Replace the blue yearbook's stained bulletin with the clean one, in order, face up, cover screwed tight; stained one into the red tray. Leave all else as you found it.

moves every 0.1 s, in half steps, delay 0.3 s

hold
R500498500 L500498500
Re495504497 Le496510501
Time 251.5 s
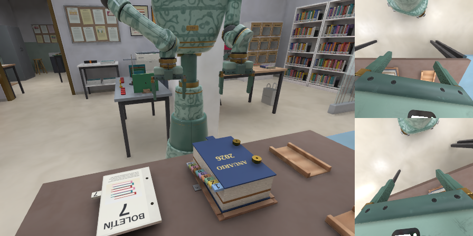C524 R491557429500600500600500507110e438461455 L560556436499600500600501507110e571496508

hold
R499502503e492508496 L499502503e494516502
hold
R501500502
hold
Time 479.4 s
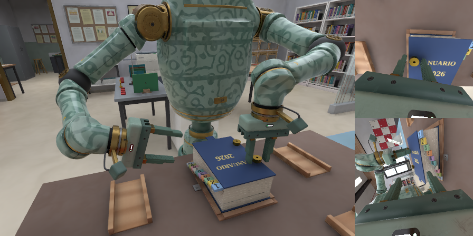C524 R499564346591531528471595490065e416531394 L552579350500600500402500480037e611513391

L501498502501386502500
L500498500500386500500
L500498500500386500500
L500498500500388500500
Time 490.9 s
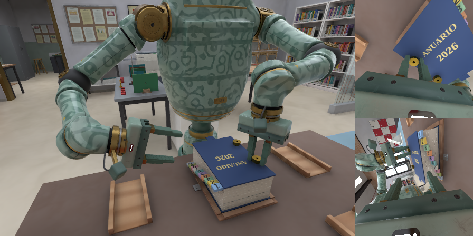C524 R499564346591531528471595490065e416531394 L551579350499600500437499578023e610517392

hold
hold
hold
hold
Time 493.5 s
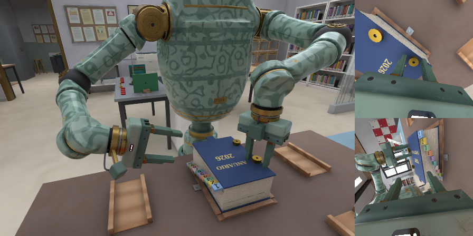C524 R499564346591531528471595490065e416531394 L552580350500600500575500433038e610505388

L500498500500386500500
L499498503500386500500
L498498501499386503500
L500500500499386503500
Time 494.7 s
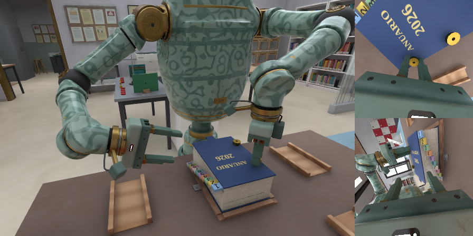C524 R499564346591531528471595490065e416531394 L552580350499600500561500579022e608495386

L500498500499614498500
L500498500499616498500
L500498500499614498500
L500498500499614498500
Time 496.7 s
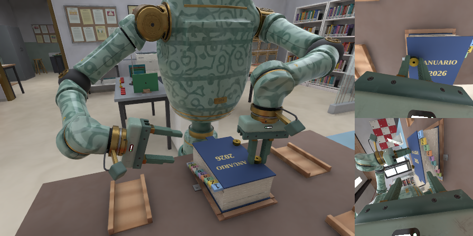C524 R499564346591531528471595490065e416531394 L551580350500600500400500507022e610514391

L503498501499616498500
L503498501499608498500
L503498501499568498500
L503498501499528498500
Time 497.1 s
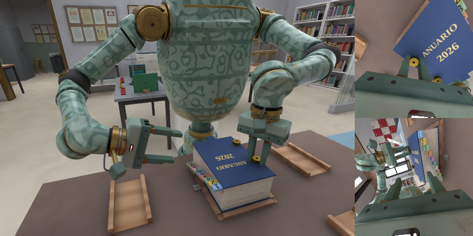C524 R499564346591531528471595490065e416531394 L551580350499600500437499578022e610517392

hold
hold
hold
L503498501500454500516
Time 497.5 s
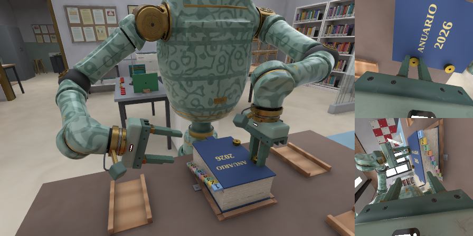C524 R499564346591531528471595490065e416531394 L551580350499600500473500596022e610519393

L503498501500408500500
L501498502500384500500
L501500502500384500500
L498500501500384500500
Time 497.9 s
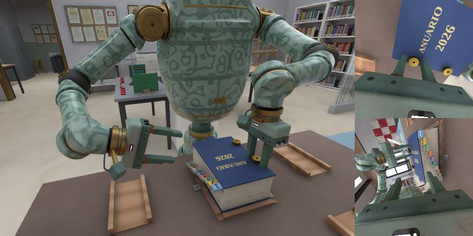C524 R499564346591531528471595490065e416531394 L552580350499600500454499589038e610518393

L500500500500384500500
L500498500500386500500
L501498502500386500500
L500498500500384500500
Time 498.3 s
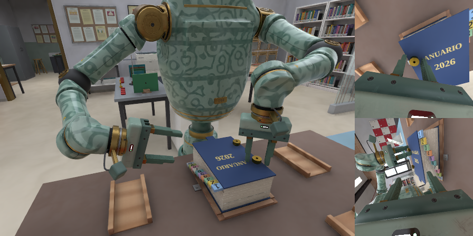C524 R499564346591531528471595490065e416531394 L552580350499600500403499526038e610516392

L498498501498384501500
L501500502500384500500
L501500502501386502500e500478494
L500500500501386502500
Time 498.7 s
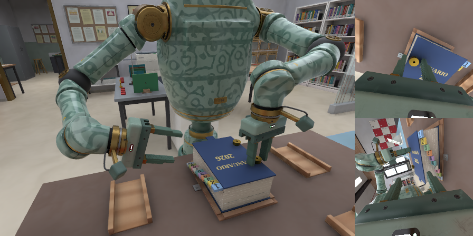C524 R499564346591531528471595490065e416531394 L552580350500600500416500446038e610513391

L500498500500400500477
L500498500500476500500
L499498503500560500500
L499498503500606500500
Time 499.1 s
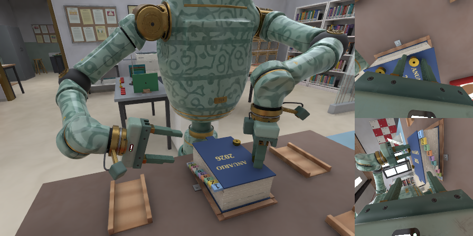C524 R499564346591531528471595490065e416531394 L552580350500600500482500402038e610509390

L501498502500616500500
L501498502500618500500
L501498502499618498500
L501498502499618498500
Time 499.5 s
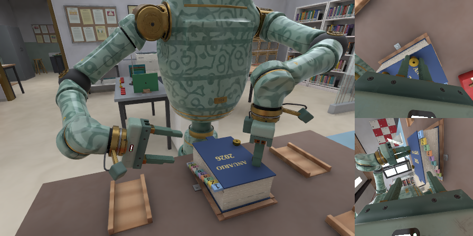C524 R499564346591531528471595490065e416531394 L552580350500600500445500416023e611510390

L501498502499618498500
L501498502499618498500
L501498502499616498500
L501498502499616498500
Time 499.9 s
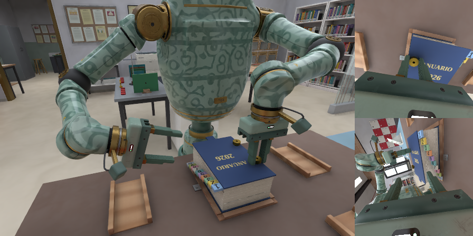C524 R499564346591531528471595490065e416531394 L551580349499600500401499484023e611513391

L501500502501616497500
L501500502501616497490
L501500502500610500500
L501500502500572500500
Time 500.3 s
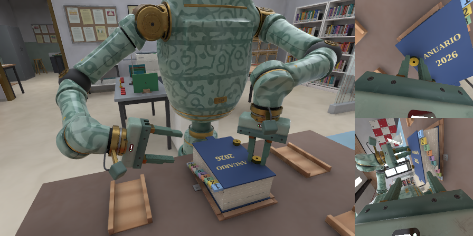C524 R499564346591531528471595490065e416531394 L551580350499600500421500562022e610516392

L501500502500532500500
hold
hold
L500500500500500500500
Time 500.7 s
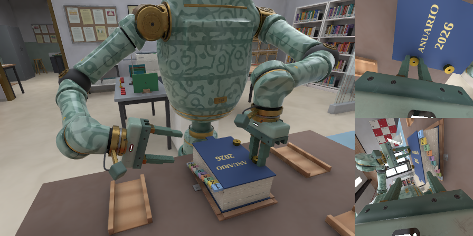C524 R499564346591531528471595490065e416531394 L551580350499600500471500596022e610518393

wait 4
L501500502500500500516
L501496502499500498538
L500476500
L501452502
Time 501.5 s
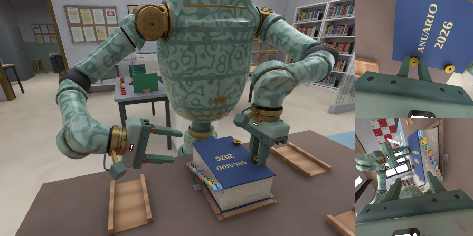C524 R499564346591531528471595490065e416531394 L552580350499600500472500596028e610518393

L510432511
L524422521
L540420537
L549426547
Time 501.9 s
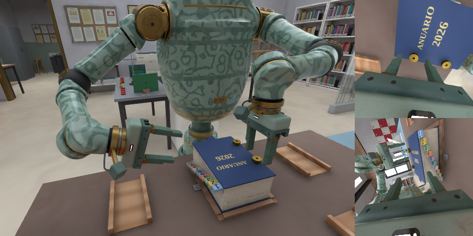C524 R499564346591531528471595490065e416531394 L552574350500600500472500596060e611515392

L547442545
L537458534
L521478518
L507492508
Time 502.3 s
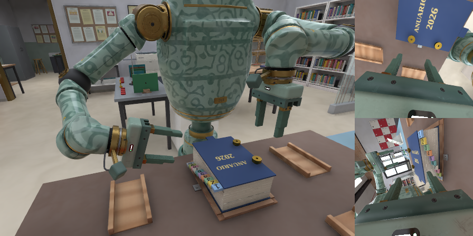C524 R499564346591531528471595490065e416531394 L560558357500600499472501596060e622505393

L501498502
hold
hold
hold
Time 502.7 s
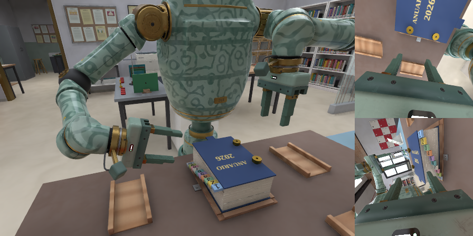C524 R499564346591531528471595490065e416531394 L564554361500600500472500596060e628501395

hold
hold
hold
hold
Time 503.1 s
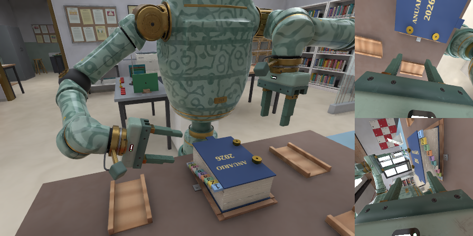C524 R499564346591531528471595490065e416531394 L564554361500600500472500596060e628501395

hold
hold
hold
hold
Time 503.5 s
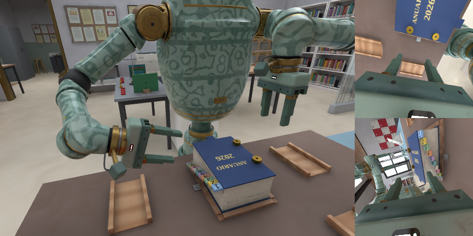C524 R499564346591531528471595490065e416531394 L564554361500600500472500596060e628501395

done
